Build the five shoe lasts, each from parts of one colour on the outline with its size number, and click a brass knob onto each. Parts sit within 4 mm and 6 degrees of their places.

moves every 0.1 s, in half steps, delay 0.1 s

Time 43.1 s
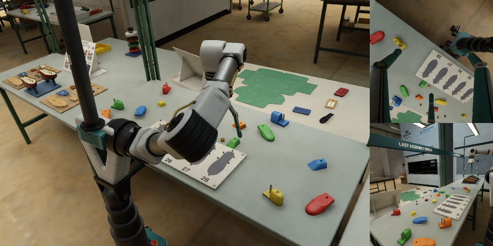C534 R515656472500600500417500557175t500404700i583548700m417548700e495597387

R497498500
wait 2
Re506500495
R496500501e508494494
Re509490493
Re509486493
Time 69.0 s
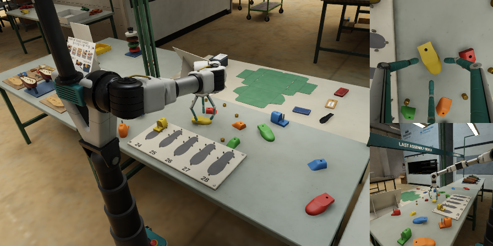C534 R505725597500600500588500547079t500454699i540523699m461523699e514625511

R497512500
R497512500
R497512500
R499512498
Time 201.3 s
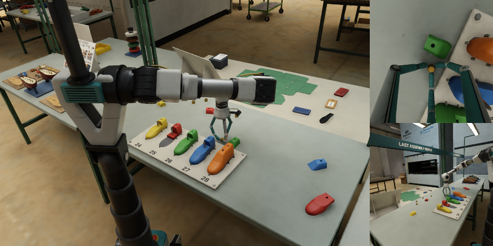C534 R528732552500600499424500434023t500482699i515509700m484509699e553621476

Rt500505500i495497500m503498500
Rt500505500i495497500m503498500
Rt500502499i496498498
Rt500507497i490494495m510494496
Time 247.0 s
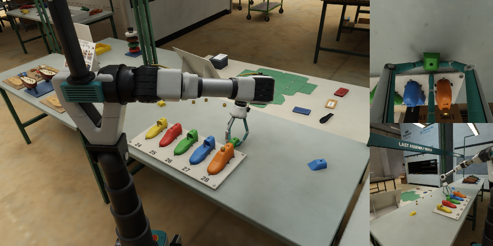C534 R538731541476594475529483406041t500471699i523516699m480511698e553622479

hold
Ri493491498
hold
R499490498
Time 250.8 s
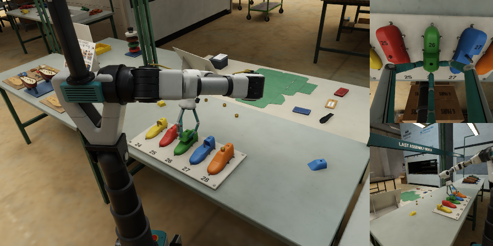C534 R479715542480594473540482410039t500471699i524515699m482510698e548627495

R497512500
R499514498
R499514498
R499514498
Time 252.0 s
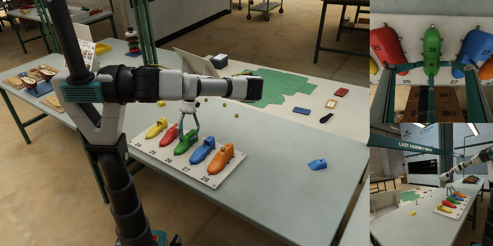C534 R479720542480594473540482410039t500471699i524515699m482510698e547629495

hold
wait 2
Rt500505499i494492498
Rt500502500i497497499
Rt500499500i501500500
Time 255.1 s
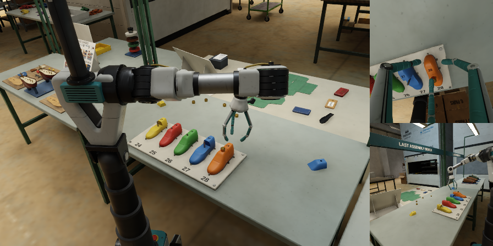C534 R546707520484598490503490401065t500461699i533519699m467520699e553598447

R671494440506526488500
R671496440506526488500
R670498441506526488500
R670496438505528486500
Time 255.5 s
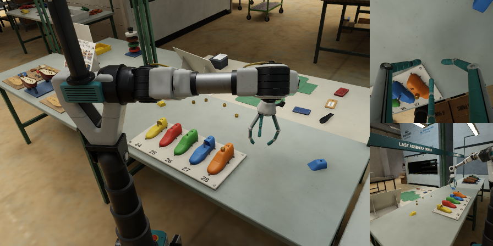C534 R575707511489599495487494401065t500461699i533519699m467520699e552594440

R670496438505528486500
R670502441505528486500
R666512443505526486500
R650534449503524488500
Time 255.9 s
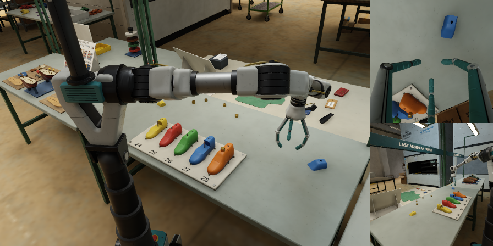C534 R603708501495600499471497404065t500461699i533519699m467520699e552595442

R630552455501522489500
R595564466500516490500
R563566476501510492500
R531550488
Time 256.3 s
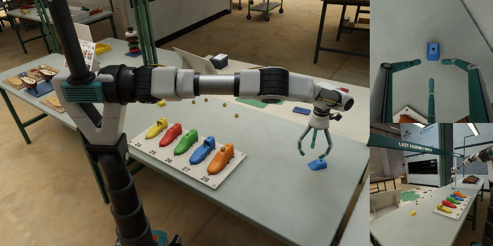C534 R622718495499600500461500408065t500461699i533519699m467520699e554604451

R511532494
R499514498
hold
R494500499
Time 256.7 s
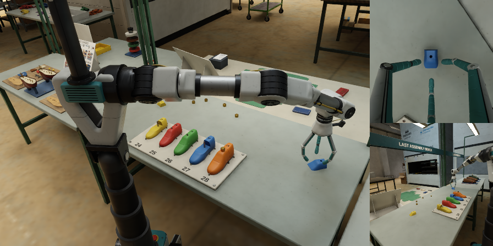C534 R625722495500600500461500408065t500461699i533519699m467520699e555606453

hold
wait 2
R494500499
R494504499
R494518499498500501500
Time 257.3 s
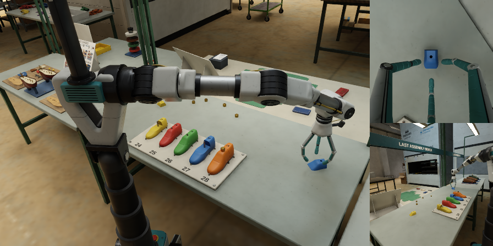C534 R625723495501600500461501408065t500461699i533519699m467520699e555606453

R493530501
R494540502
R496542501
R496534498
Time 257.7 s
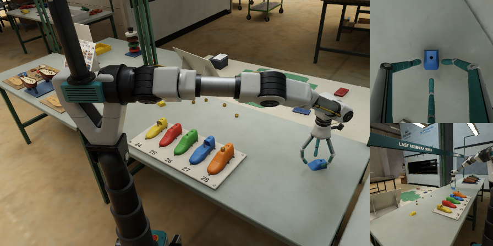C534 R624728495500600500461500408065t500461699i533519699m467520699e555610457

R496520498t500502500i498499500m502498500
Rt500508500i493496500m507496500
Rt500506500i495497500m505497500
Rt500504500i494497500m506497499
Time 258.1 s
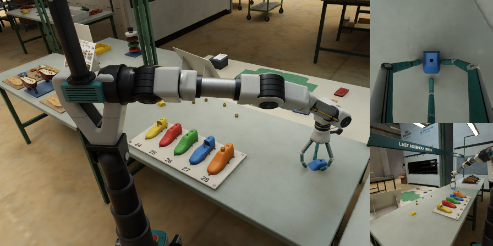C534 R624733495500600500461500408055t500466699i529517699m471517699e555612458

Rt500507499i491495498m509495498
hold
Rt500508499i492494499m507496499
Ri493492499
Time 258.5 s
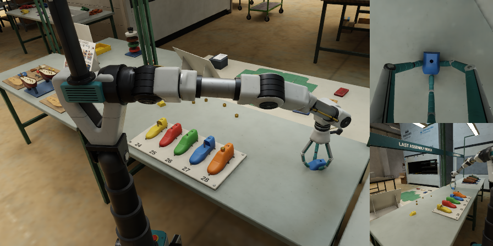C534 R624733495500600500461500408044t500469699i525517699m480512698e555612458

Rt500507499m503498500
R493490498i493490498
R492478499i494490498
R477448503500496500500
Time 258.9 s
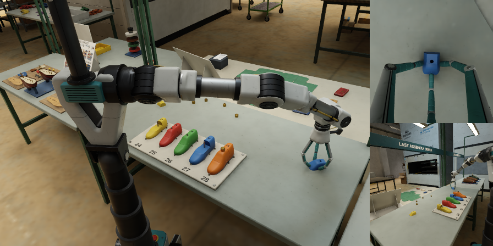C534 R624732495500600500461500408041t500470699i525517699m483510698e555611458

R458416508500494500500
R420388514500488500500e492428422
R386378520500482500500e483426407
R353396529500476500500
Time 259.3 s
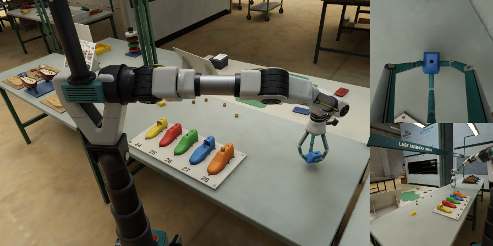C534 R614717498500600500466500406041t500470699i525516699m483510698e553599445

R332422535500472500500
R319454538498470501500
R316476540500468503500
R313490540500468503500e492484483
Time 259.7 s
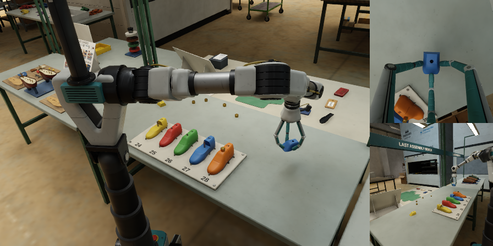C534 R587707504501600500482500402041t500470699i525516699m483510698e549590434

R313496540500468503500
R314498541501468502500
R314498539501468502500
R314498539501470502500
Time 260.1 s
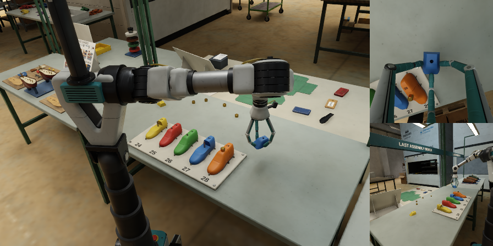C534 R556707510501600500500500400041t500470699i525516699m483510698e549588434

R313498540500470503500e518532542
R314498541500468503500i494490498e522548554
R317496542498468501500
R324496538500470500500
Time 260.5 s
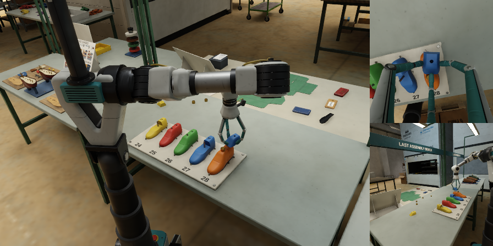C534 R526707517501600500518500402041t500470699i526516700m483510698e552595442

R336496534500472500500
R364500528501478502500
R398502519501484502500
R437508511501490502500
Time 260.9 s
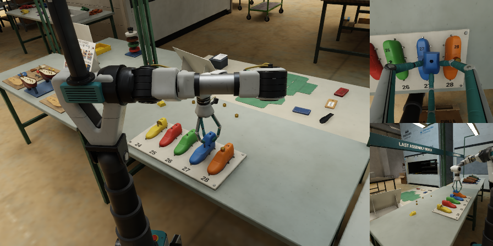C534 R503707523501600500531500405041t500470699i526516700m483510698e555606458

R465510504
R484510500
R492508499
hold
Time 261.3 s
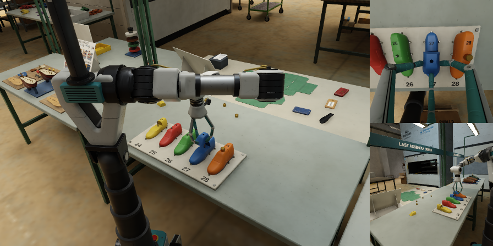C534 R499709524500600501534501406041t500470699i526516700m483510698e555609461

hold
R499498498
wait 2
R498496497499498498500
R499496498496496498500
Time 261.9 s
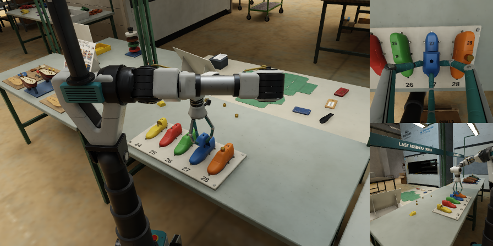C534 R499710523500600501534500406041t500470699i526516700m483510698e555609461

R499498498494496499500
R497504500
R497508500
R498510497
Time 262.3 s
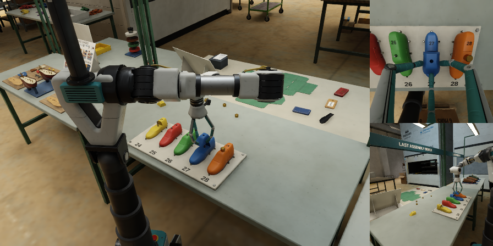C534 R499710523500600498535498406041t500470699i526516700m483510698e555610463

R498512497
R496512498
R497512500
R497512500
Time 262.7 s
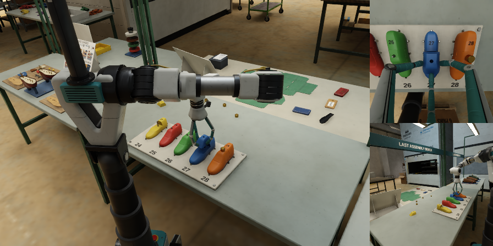C534 R499713523500600498535498406041t500470699i526516700m483510698e555611463

R499510498
R498510497
R498510497
R496512498
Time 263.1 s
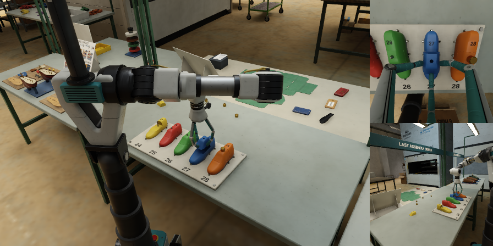C534 R499715523500600498535498406041t500470699i526516700m483510698e555611464

R497512500
R497512500
R497512500
R496512498
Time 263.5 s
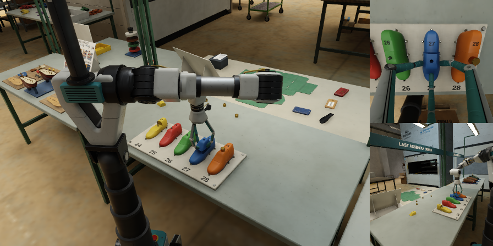C534 R499717523500600498535498406041t500470699i526516700m483510698e555612465

R496512498
R499512498
R499510498
R499510498
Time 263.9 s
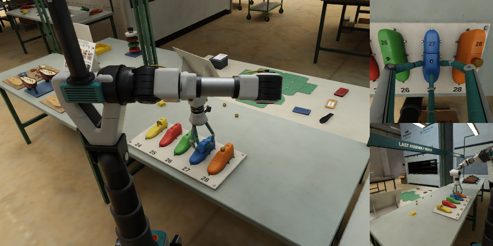C534 R499720523500600498535498406041t500470699i526516700m483510698e555613465

R497510500
R497510500
R497508500
R498508497
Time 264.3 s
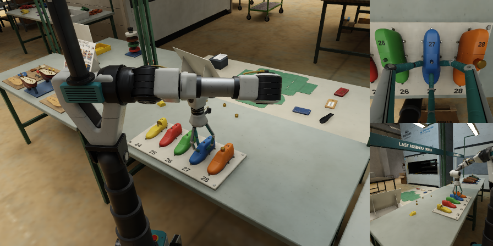C534 R499721523500600498535498406041t500470699i526516700m483510697e555614466

R499496498
R499496498
hold
hold
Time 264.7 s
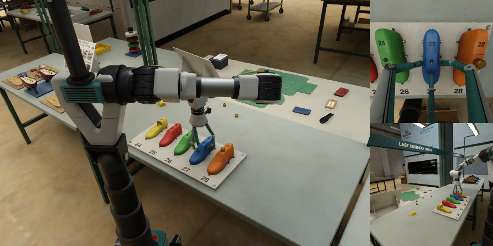C534 R499721523500600498535498406041t500470699i526516700m483510698e555614466

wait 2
Rt500503500i496495499
Rt500501500i500500501
Rt500499500i501500500m499501500
Rt500498500i501501500m498501500
Rt500498500i502500499m497502500
Rt500497500i503501500m497502500
Rt500495500i504502500m490505501
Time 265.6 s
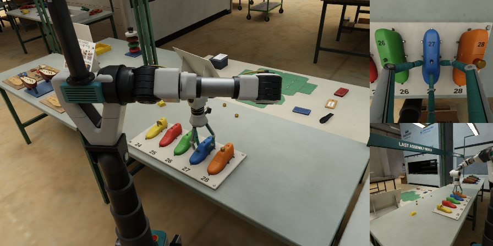C534 R499721523500600498535498406047t500467700i529517700m480512698e555614466

R496498498t500497500i502501500m490506501
Rt500499500m492505501
Rm496502501
R496494498m498501501
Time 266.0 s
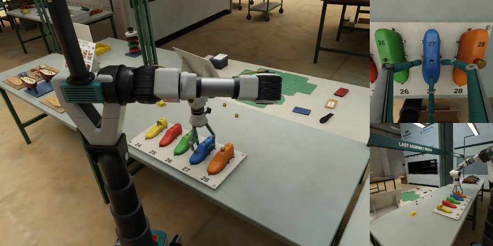C534 R499721523500600498535498406058t500464700i531518700m470517699e555614466

R497484500
R498464501
R500440503
R507430512t500506500i495497500m505497500
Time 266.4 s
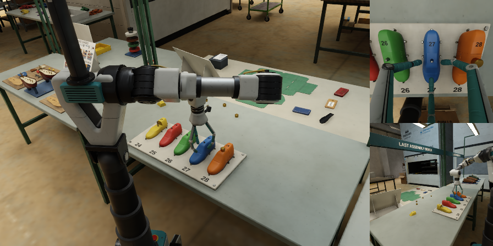C534 R499717524500600498535498406059t500464700i531518700m469518700e555612464

R520438532t500511500i490494500m510494500
R542458566500498500500t500512500i489494500m511494500
R564478602500496500500t500503499i496497499m504498499
R581490630t500507498i491494497m509495497
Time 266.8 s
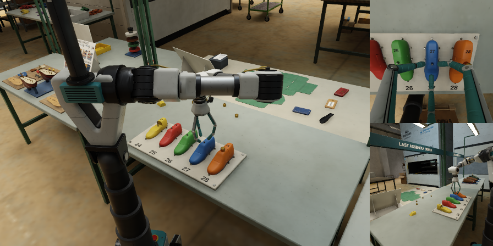C534 R505709533500600498536498407036t500475699i521512699m479512699e555611466

R592494647502496499500t500501500i499499500m501499500
R598496654503496500500t500505499i495497499m505497499
R600496658503494500500t500499502i502501502m498501502
R602498659t500501500i498499500m502499500e480532597
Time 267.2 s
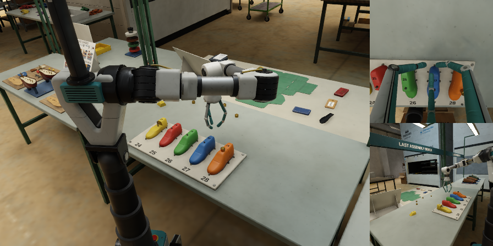C534 R521708558500600498539499408027t500479699i517509698m483510698e554618478

R602496659503494498500t500505499i493496498m507496498
R603500661503494498500t500500501i501501500m499501500
R602506659t500498501m496502501
R596524649503496498500
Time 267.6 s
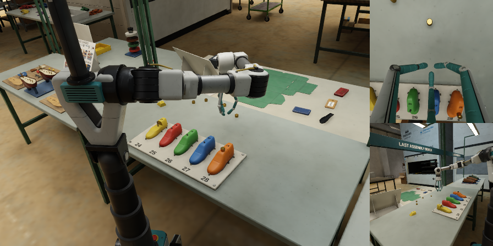C534 R539709584499600498541499409027t500479700i517510699m483510699e548623498

R585546634503496498500
R567564605
R547572573
R529564541
